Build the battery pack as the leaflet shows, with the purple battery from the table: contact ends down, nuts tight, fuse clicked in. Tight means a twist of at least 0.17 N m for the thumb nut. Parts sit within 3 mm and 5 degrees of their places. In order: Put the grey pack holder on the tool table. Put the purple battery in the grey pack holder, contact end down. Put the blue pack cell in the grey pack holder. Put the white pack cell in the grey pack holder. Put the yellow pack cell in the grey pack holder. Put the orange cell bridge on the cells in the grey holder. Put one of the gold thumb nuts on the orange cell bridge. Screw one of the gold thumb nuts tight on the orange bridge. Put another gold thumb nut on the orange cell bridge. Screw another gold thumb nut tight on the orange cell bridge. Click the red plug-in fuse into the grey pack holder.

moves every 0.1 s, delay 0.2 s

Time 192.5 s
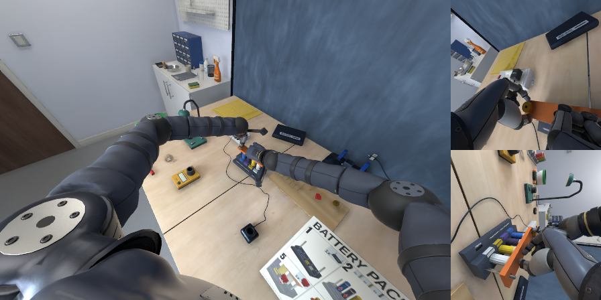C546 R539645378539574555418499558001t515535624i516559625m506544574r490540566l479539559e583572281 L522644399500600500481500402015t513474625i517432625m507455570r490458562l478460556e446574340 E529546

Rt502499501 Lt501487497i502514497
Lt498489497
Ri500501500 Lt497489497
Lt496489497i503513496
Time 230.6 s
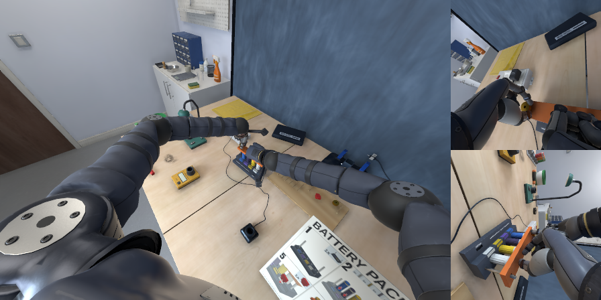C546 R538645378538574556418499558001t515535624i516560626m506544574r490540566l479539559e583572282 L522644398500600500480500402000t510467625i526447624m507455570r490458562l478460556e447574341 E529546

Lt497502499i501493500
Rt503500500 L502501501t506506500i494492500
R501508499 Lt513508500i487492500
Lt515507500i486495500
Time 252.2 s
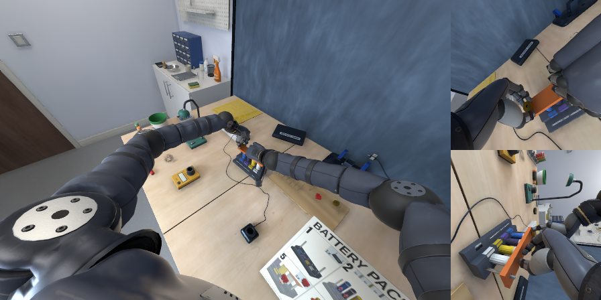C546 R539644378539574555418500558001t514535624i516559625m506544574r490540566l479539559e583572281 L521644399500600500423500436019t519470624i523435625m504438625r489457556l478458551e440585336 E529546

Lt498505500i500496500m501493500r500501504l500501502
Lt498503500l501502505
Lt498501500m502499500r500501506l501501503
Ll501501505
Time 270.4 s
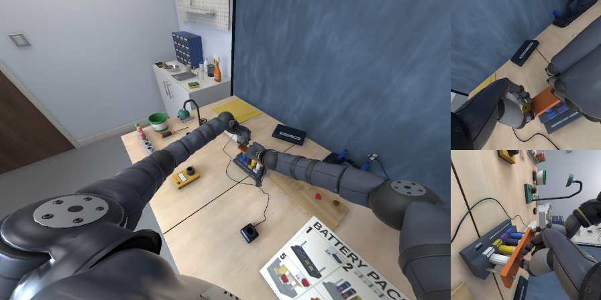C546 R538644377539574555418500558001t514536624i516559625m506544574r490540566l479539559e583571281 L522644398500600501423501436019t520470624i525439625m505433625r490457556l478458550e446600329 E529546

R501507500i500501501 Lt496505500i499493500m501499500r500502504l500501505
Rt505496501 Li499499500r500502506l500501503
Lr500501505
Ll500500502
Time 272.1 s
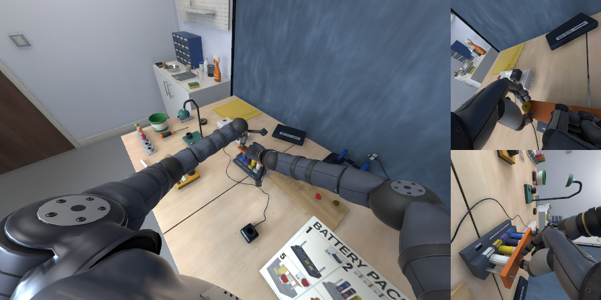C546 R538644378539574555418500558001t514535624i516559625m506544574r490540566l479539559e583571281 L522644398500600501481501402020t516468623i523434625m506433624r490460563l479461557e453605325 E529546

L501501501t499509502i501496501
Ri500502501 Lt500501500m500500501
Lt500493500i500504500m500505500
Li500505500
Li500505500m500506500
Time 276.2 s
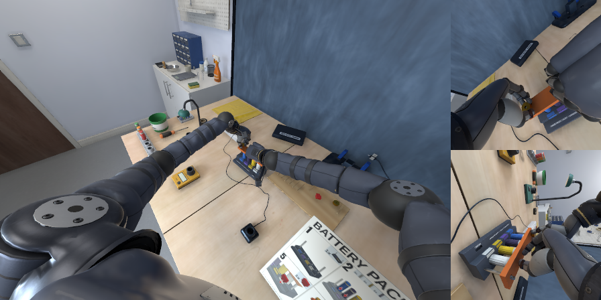C546 R538644378539574555418499558002t514534624i516559626m506544574r490540566l479539559e583572282 L522644398500600500423501437014t519467624i524441624m504436625r490457555l478458551e446601329 E529546

Lt499506500i500494500m500495500r500501501l500500501
Rt505500500 L500501501t497510500i500489501m501493500r500502504l500501504
Lt497508500i500491501m501496500l501503504
Lt497504500i500496501r500502506l501502505
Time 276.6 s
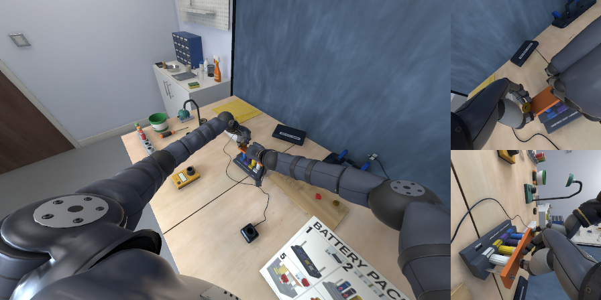C546 R538644378539574555418500558002t514535625i516560626m506544574r490540566l479539559e583571282 L522644398500600500423501437027t518474624i524434624m505430625r490458557l478459552e446600329 E529546

Li500499500m501500500r500500504l500500503
Lr500500504l500500503
Lr500500502
Lr500500502l501500502
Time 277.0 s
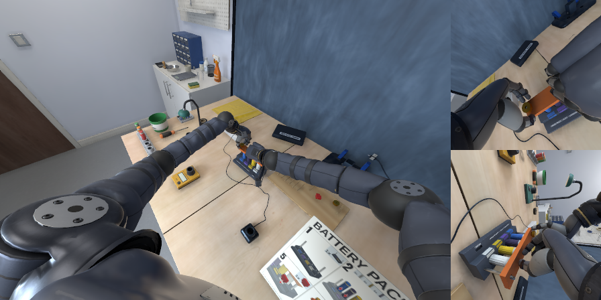C546 R538644378539574555418500558002t514534624i516559625m506544574r490540566l479539559e583571282 L522644398500600500423500437034t515478624i524429625m506428625r490459564l478461558e446600329 E529546

Ri501500500 Lr500500502
Ri501500500
Ri500499500 Lr500501501l500500501
Rt505501500
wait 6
Rt506502500
hold
L500501501500495500500i500499500m500501500
L500502501500480501500t500495499i499502500m500503499r500500499l500500499
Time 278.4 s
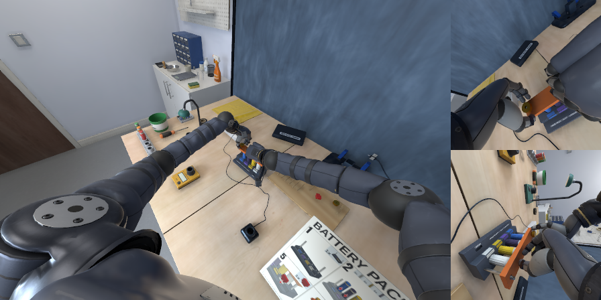C546 R538644378539574555418500558002t514534624i516559626m506544574r490540566l479539559e583571282 L522644398500600500423500437034t515478624i524429625m506428625r490460566l479461560e446600329 E529546

L500502501499467501500t499500500i500499500m500501500r500499500l501500500
L501501501500462500500t500494499i500502500m500503499r500500499l500500499e510507496
L501501502500463500500t500501500i500499500m500500501r500500501l500500501
L501501503500473500500t501495500i500503500m500502500r500500499l500500499
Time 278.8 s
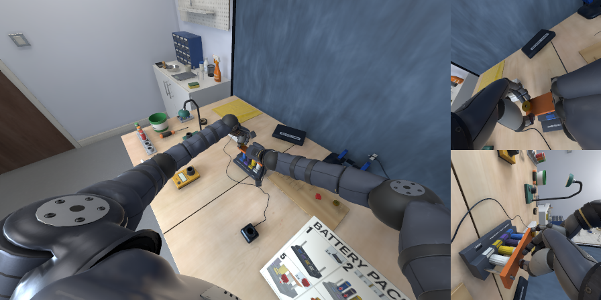C546 R538644378539574555418500558002t514535624i516559626m506544574r490540566l479539559e583571282 L522644398500600500460500408029t515474624i524429625m506431625r490460565l479461559e448603327 E529546

L501501503500484500500t500502500i500499500m500499500r500500501l501500500
L500501502500492501500t500502501i500501501
Lm500499500l500500501
L501501501500500500500i500501500
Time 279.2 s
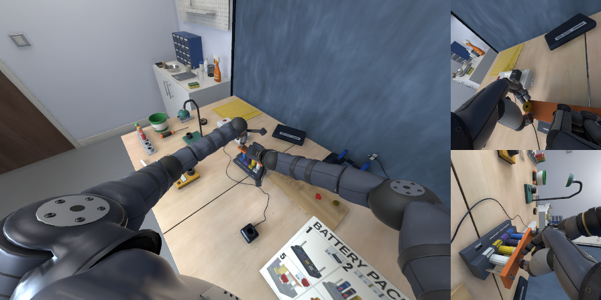C546 R538644378539574555418500558002t514535624i516559626m506544574r490540566l479539559e583571282 L522644399500600500481500402029t515474624i524430625m506431625r490460566l479461559e453604326 E529546

Ri500498500
Rt506502500 Lt500494500i500507500m500505501
Li500505500m500505500
Lt500494500i500506500m500505500
Lt500495500i500504500m500501500
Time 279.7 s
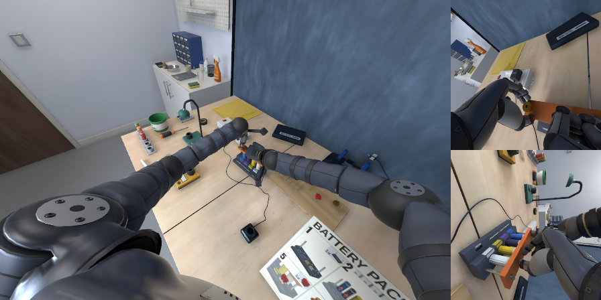C546 R538644378539574555418500558002t514534625i516559626m506544574r490540566l479539559e583571282 L522644399500600500481500402024t515473625i524434626m506433626r490460566l479461560e453605326 E529546

Lt500497500i500501500
Ri500499499 Lt501491497i499505498m500505498r500500499l500500499
R502508500 Lt502479492i498511496m499511495r500500497l500500497
Lt503469486i497517493m499517492l501500497
Rt506502500 L500501502500502500500r500500497
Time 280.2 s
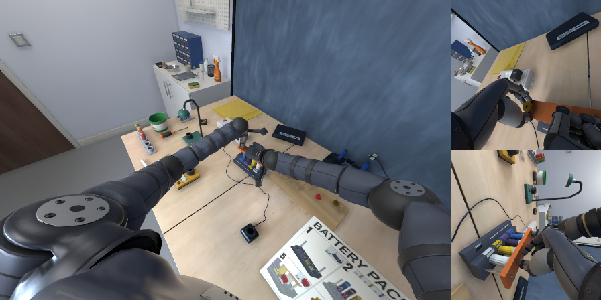C546 R538644378539574555418500558001t514535625i516559625m506544574r490540566l479539559e583571282 L522644399500600500481500402017t515468624i524437625m506435625r490460565l478461559e453605326 E529546

L500501502500509500500r500500497l501499498
L500501502500515500500i498515495r500500497l501500498
L500501501500518500500m500515494r500500497l500500498
L501501501500519500500r500500497l500500498
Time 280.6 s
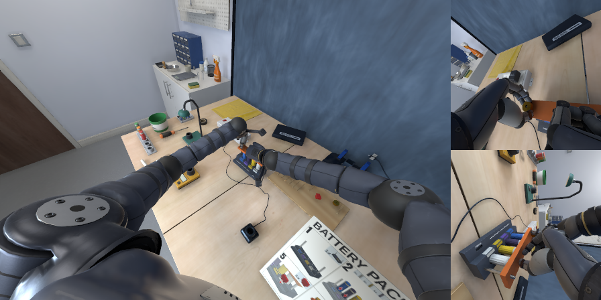C546 R538644378539574555418500558001t514535625i516559625m506544574r490540566l479539559e583571282 L522644399500600500469500405015t516467624i524438625m505437625r490460561l479460556e450604327 E529546

L501501501500519500500
L502501501500519500500t499471488i497516494r500499497l500499498
L502501501500519500500
Rt506501499 L502501500499518500500t495472487m500512494l500499498
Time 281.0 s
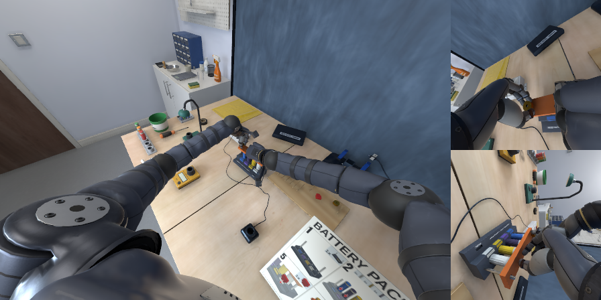C546 R539644378539574555418500558001t514535625i516559625m506544574r490540566l479539559e583571281 L521644399500600501444500417013t521466624i524438625m505438625r490460558l479460553e447602327 E529546

L502501500499518500500
Ri500499500 L502501499500517499500t493472488i497517494r499499499l500499499
L502500499500510499500
Lt491472488r500498499
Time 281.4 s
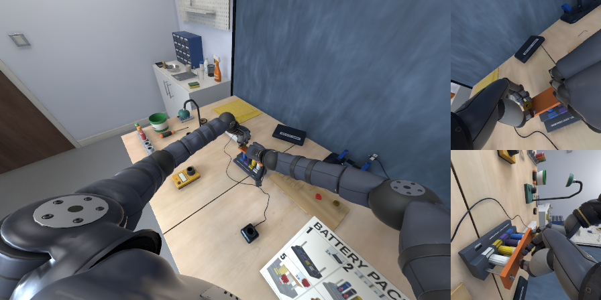C546 R538644378539574555418500558001t514535624i516558625m506544574r490540566l479539559e583571281 L521644399500600501425501434013t522466624i524437625m505439624r490459557l478459551e446600329 E529546

Ri500501500 L503501500499501500500
R502507499
Rt506501501i500501501
L501501501500500500500t491471487i497516494m501512495
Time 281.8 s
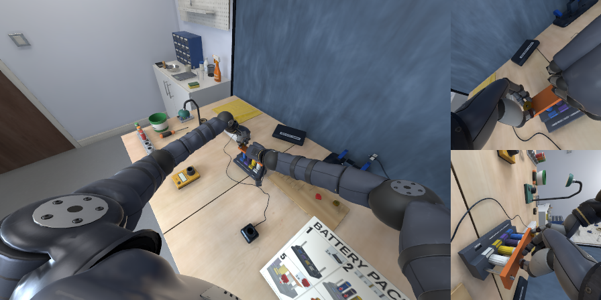C546 R539644378539574555418500558000t514536624i516558625m506544574r490540566l479539559e583571281 L521644399500600500423501436013t521467624i524438625m505439624r490457556l478458551e446600329 E529546

hold
hold
Rt506499500i500501500 Lt490471486
Lt497479492i498512496m500509496
Rt506498500 Lt497492498i499504499m500503499
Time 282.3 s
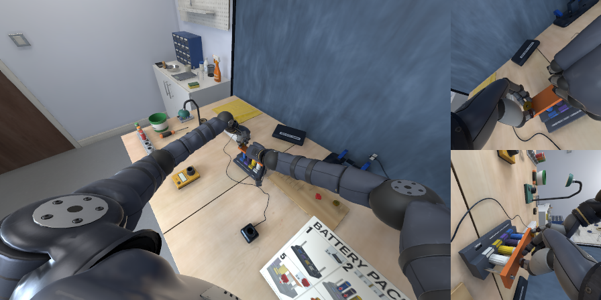C546 R538644378539574555418500558000t514536624i516558626m506544574r490540566l479539559e583571281 L521644399501600501423501436014t520467624i524438625m505438625r490457556l478458551e446600329 E529546

Rt506498501 Lt500501500i500499500m500499500
Ri500502500 Lt499502500i500498500m500498500
Lt499503500i500497500m500497500
R501507499 Lt499503500i500496500m500496500
Rt506497501 Lt497507500i500495500m501494500r500500503l501502502
Lt496505500m501496500r500501504l501503503
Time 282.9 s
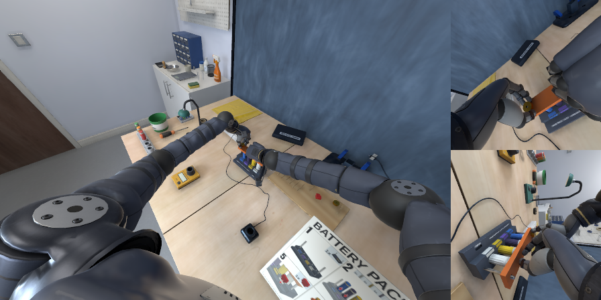C546 R538644378539574555418500558000t514537624i516559625m506544574r490540566l479539559e583571281 L522644399501600501423501436020t520470624i524435626m505435625r490457556l478458551e446600329 E529546

Rt506496501 Lr500502507l500501504
Lt498501500i499500500r500501504l500501503
Rt505495501i500501501 L500501501500497500500t498500500r499499503
L501501500499484501500r500500502l500500502
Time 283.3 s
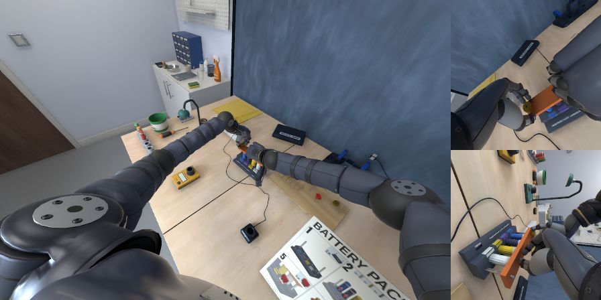C546 R538644378539574555418500558000t514537624i516559625m506544574r490540566l479539559e583571281 L521644399501600500423501436030t517476624i524431625m506430625r490459562l478460555e446600329 E529546

L501501499499470501500r500500502l500500502
L502500499500463500500
L501500500501462500500r500501501l501500502
L501501501500471500500r500501501
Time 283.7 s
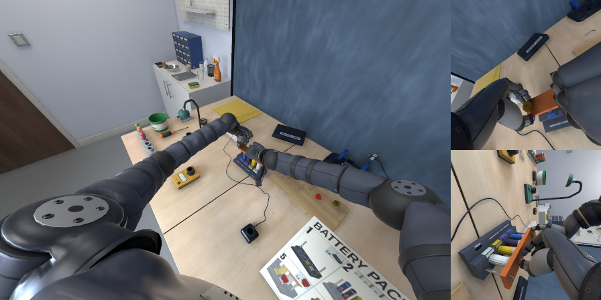C546 R538644378539574555418500558001t514535624i516558626m506544574r490540566l479539559e583571281 L521644399500600500445500416030t515476624i523431625m506430625r490459564l478461557e448603327 E529546

Rt505495502 L502501502500481500500r500501501l500500502
Ri500503501 Ll500500501
Ri500503500 Lr500500501
hold
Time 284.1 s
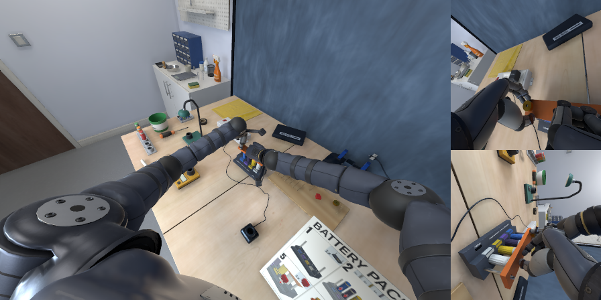C546 R538644378539574555418499558001t514535624i516558626m506544574r490540566l479539559e583571281 L522644399501600500480500402030t515476624i523431625m506430625r490460566l479461559e453605326 E529546

L500501501500499500500
hold
hold
Rt506496501 Lt500496500i500504500m500504500
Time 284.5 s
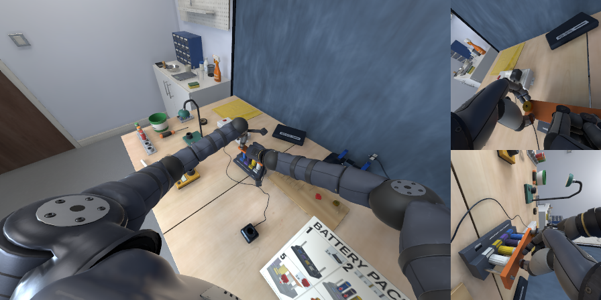C546 R538644378539574555418500558002t514535625i516559625m506544574r490540566l479539559e583571281 L522644399500600500481500402030t515476624i523431625m506430625r490460566l479461560e453605326 E529546

Lt500495500i500505500m500505500
Ri500501501 Lt500495500i500505500m500505500
Lt500495500i500505500m500505500
Lt500496500i500501500m500501500
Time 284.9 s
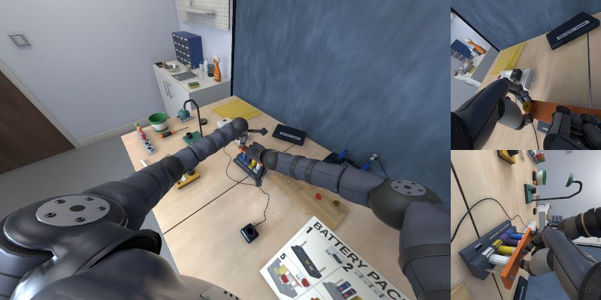C546 R538644378539574555418500558002t514535625i516559625m506544574r490540566l479539559e583571281 L522644399500600500481500402020t515471624i523436626m506435625r490460566l479461560e453605326 E529546

Lt500496499i500503499m500503499
Lt501484494i499509497m500508496r500500498l500500498
Rt506497500 Lt503473489i498515495m499514494r500500497l501500497
L500501501500502500500t503470487i497516494m499515493
L500500501500508500500i497517494m499516493r500500497l501499497
L500500501500514500500t501478492i498513496m500512495r500500497
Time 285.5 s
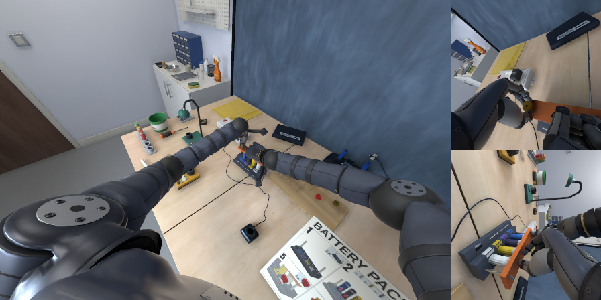C546 R538644378538574555418499557003t514534624i516559626m506544574r490540566l479539559e583571281 L522644399500600500480500402015t516467624i524438625m505437625r490460564l479461557e453605326 E529546

Rt506498501 L500500501500518500500t501479492r500500497l500500498
L500500500500519500500t500475490i498514495r500500497l500500498
Rt506499501 L501500500500519500500t499472488i498517494m500513494l500500498
L501500500500519500500t498471487i498518493r500499497l500499498
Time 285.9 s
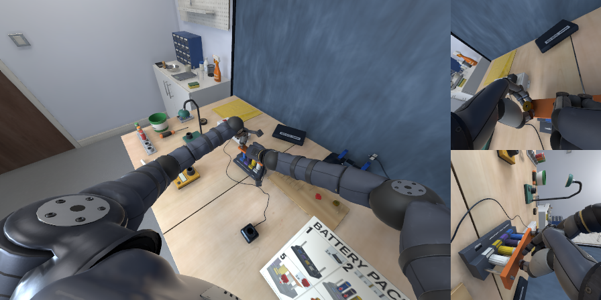C546 R538644377539574555418500557003t514533624i516559626m506544574r490540566l479539559e583571281 L522644399500600500457501410015t519468624i523437626m505438625r490460560l479460554e449604326 E529546

Ri500501500 L501500500500519500500t497471487l500499498
Rt506499501 L501500500500518500500
L502500500499518500500t496472488r499499499l500499499
Rt507500501 L502500500499518500500
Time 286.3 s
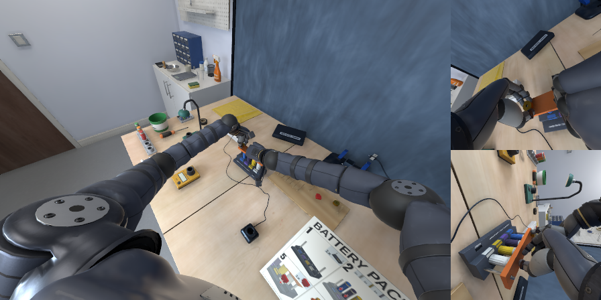C546 R538644377539574555418500558003t514534624i516559626m506544574r490540566l479539559e583571281 L521644399500600501435501424013t520466623i525437625m505439624r491459557l479459552e446602328 E529546

L502500500500512500500
Lt494473488r500499499
hold
Rt507501500 Lt492474488i496519493m501511495r500499499
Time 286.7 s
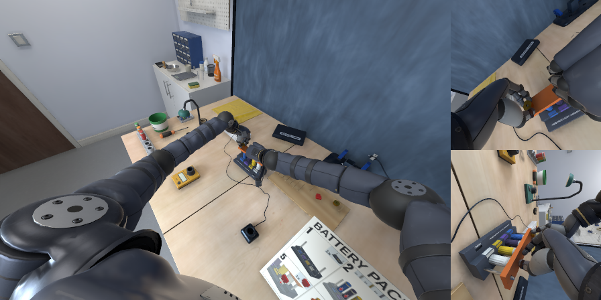C546 R538644377539574555418500558002t514534625i516559626m506544574r490540566l479539559e583571281 L521644399500600501423500436012t521466623i525437626m504440624r490458556l478458551e446600329 E529546

L501501501500500500500
hold
Lt491473488m501510495
Rt507501499
L501501501500500500500t490473488
Ri500499499
hold
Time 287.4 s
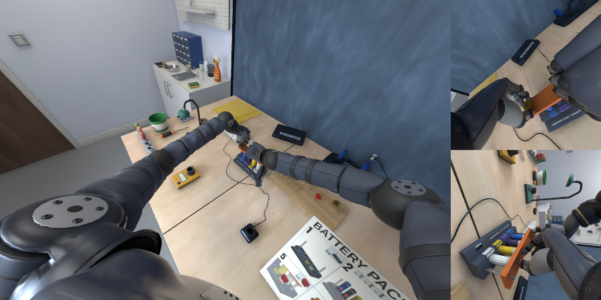C546 R538644377539574555418500558002t514534624i516560626m506544574r490540566l479539559e583571281 L521644399500600501423501436013t520466623i524437626m504440624r490457556l478458551e446600329 E529546

hold
Lt494474488i497518493
Lt495487495i499509497m501505498
Ri500498500 Lt501500500i500499500m500499500
Rt507502500 Lt500501500i500498500m500498500
Lt499502500i499497500m500497500
Lt499503500i500497500m500496500
Lt498509500i500492500m500490500r500501502l500501501
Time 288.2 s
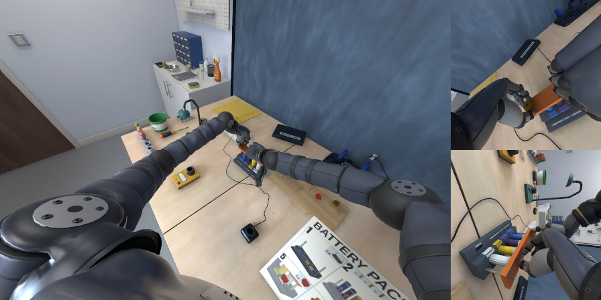C546 R538644377539574555418500558002t514534624i516559625m506544574r490540566l479539559e583571281 L521644399500600501424501436017t519469624i524434626m504438624r490457556l478458551e446600329 E529546

Lt497512500m501487501r500501504l501503503
Ri501498500 Lt497508501m502492501r500503505l500502505
Lt498503500r500501506l500501503
Rt508502501 Ll500500502
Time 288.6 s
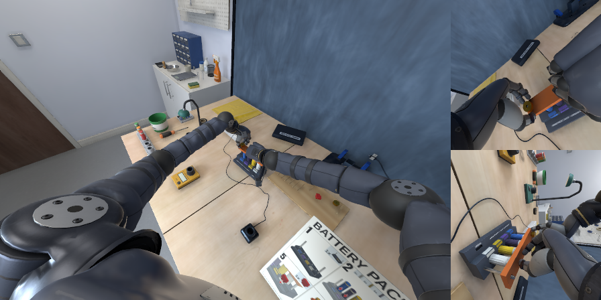C546 R538644378539574555418500558002t514534624i516559625m506544574r490540566l479539559e583571281 L521644399500600501423501436037t517479624i524427626m505427625r490459559l479461553e446600329 E529546

L500496500499501500500r500499503l501500502
Rt507503500i500498500 L501488499r500500502
L501483500r500500502l500500502
L501483500l500500502
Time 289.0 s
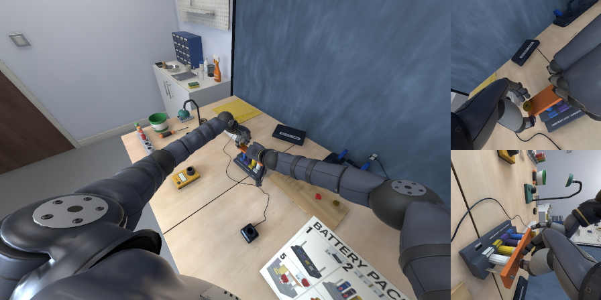C546 R538644378539574555418500558001t514535625i516559626m506544574r490540566l479539559e583571281 L521643399500600501423501437039t515480624i524426626m506426625r490459564l479461557e445599329 E529546

L501487501
hold
Ri500499499
L500502501
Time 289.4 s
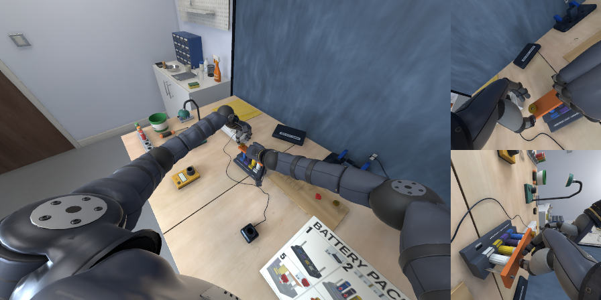C546 R538644378539574555418500558001t514535625i516558626m506544574r490540566l479539559e583571282 L522636399500600501423501437039t515480624i524426626m506426625r490459566l478461559e445598330 E529546

Ri500498499
R498495496t506493499i499508499e507501496 L501501500501504501500
R493477490t506484499i499518499e514492495 L501500498503509503500
R492468482499501501500t503481499i499516500 L502498496506513504500
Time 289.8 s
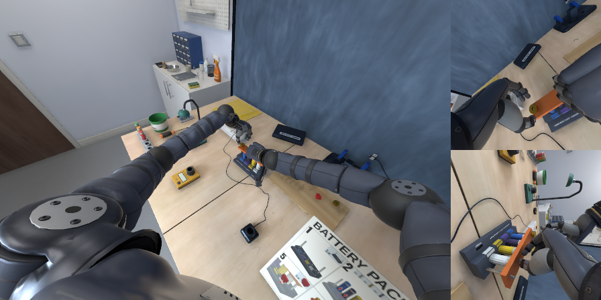C546 R538643376539574555418500558001t516535624i516559625m506544574r490540566l479539559e584571281 L522636398500600501421500438039t515480624i524426626m506426625r490459566l478461559e445597330 E529546

R494471473498504501500t497489500i500509501 L502497494507516505500
R508484471496508503500t496497501 L501497493508517504500
R528497477494513505500t496501501 L501497494508517503500
R542505482492516507500i500499500e526497484 L501499495508517503500
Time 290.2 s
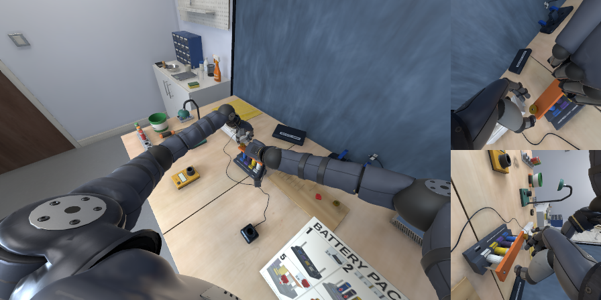C546 R537632366540577550422500562026t517518624i515575625m506544574r490540566l479539559e593566277 L522635397495599512410500457039t515480624i524426626m506426625r490459566l478461559e444597331 E529546

R545508482492516508500e525498483 L502499495509517503500
R545507482493516508500e525499481 L501498494509516502500
R545506482494517508500 L500497493509516501500
R545507482494517508500 L500498493508517501500
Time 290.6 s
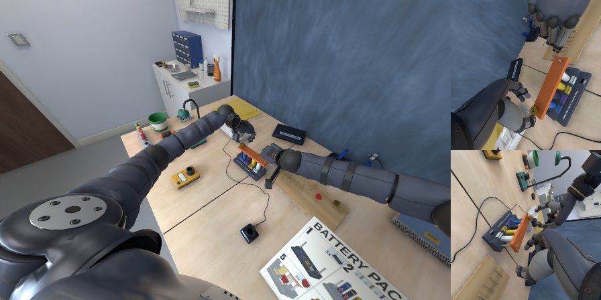C546 R556635357541586532439500579024t515520625i515574625m506544574r490540566l479539559e604565269 L522634395495596526402500481039t515480624i524426626m506426625r490459566l478461559e440596330 E529546

R545507482494516508500 L501498494509517501500
R546508482495516509500e521501477 L501498495509517500500
R546507482496517509500e520500476 L500499494508517499500
R546506482496516509500e519501475 L499498494508517498500
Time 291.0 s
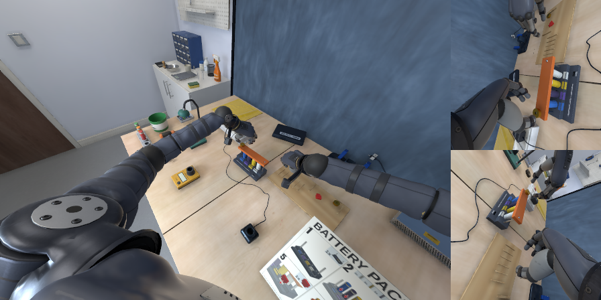C546 R575638349535592515460500592024t515520625i515574625m506544574r490540566l479539559e614566259 L523633393502592539400500507039t515480624i524426626m506426625r490459566l478461559e437596329 E529546

R545506482497516509500e518501474 L499498494509517498500
R546507482498517510500e517501473 L500498495509517498500
R546508481498516510500 L500498496508517497500
R547508481499516510500 L499499496508517496500
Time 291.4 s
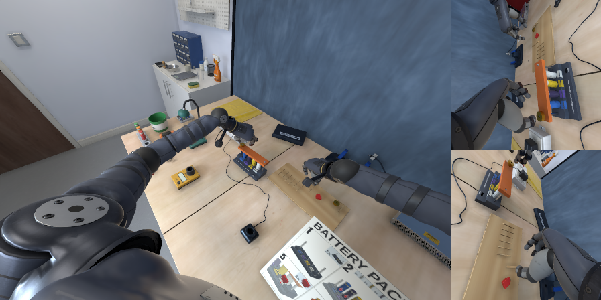C546 R595641341523597503484500599024t515520625i515574625m506544574r490540566l479539559e622567248 L524632391516586549405500532039t515480624i524426626m506426625r490459566l478461559e434597328 E529546

R546507481500516510500 L499499495508516496500
R546507481500516510500 L499499495508516495500
R545508481500516510500e509500476 L499498496507517495500
R537512485501513507500 L499499496507517495500
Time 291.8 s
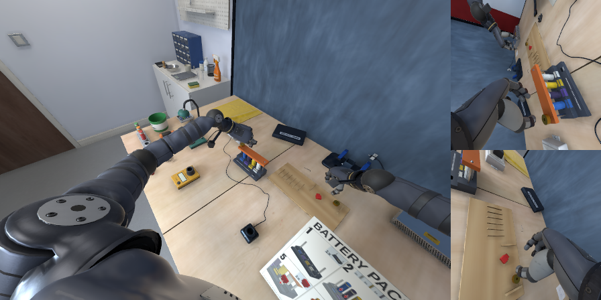C546 R614645333508600499508501600024t515520625i515574625m506544574r490540566l479539559e627569236 L524631389534578552416500554039t515480624i524426626m506426625r490459566l478461559e431598326 E529546

R524518490501509505500 L500498496507517494500
R511517494 L499499497506517493500
R504508498 L499499497506517493500
L499503497505515494500
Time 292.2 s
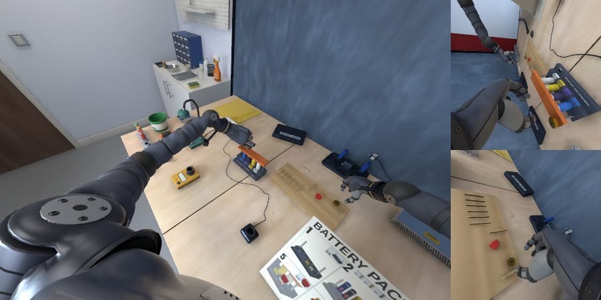C546 R625651328499600499522501598024t515520625i515574625m506544574r490540566l479539559e629571231 L524630387554569549432501574039t515480624i524426626m506426625r490459566l478461559e432600326 E529546

L499508497503512495500
R500500500500501500500 L500509498502507497500
hold
hold
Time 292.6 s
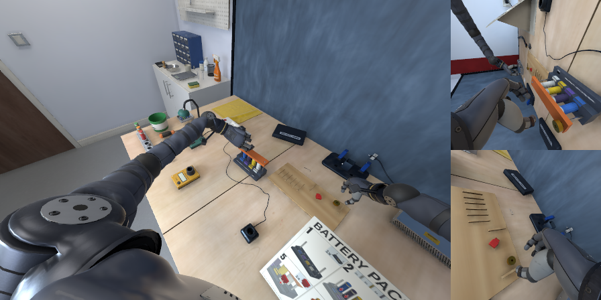C546 R625651328500600499522501598024t515520625i515574625m506544574r490540566l479539559e629571231 L525632386567562542446501584039t515480624i524426626m506426625r490459566l478461559e435602325 E529546

hold
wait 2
L500499500
L499498500
hold
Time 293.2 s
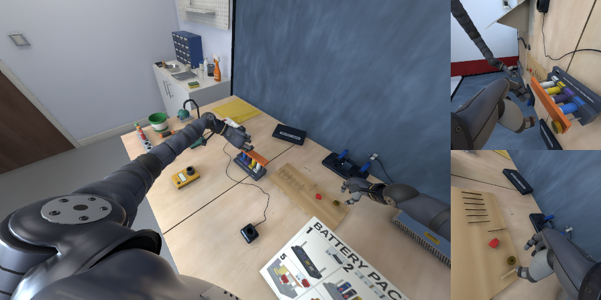C546 R625651328500600499522501597024t515520625i515574625m506544574r490540566l479539559e629571231 L525632385567562542446500584039t515480624i524426626m506426625r490459566l478461559e435602325 E529546

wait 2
Lt499502500i499498500m500502499
Lt500509502i498490502m499513493
Lt500520501i496481501m499525477
Lt500524500i493474498m500527459
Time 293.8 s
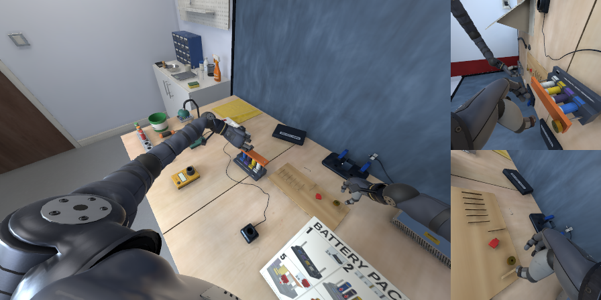C546 R625651328500600499522501597024t515520625i515574625m506544574r490540566l479539559e629571231 L524632386566562542446500584041t515483625i523422627m506430623r490459566l478461559e435601325 E529546

Lt500523497i494480496m499516462
Li496488497m501505479
Li498496498m501501490
Li499499500m501500495
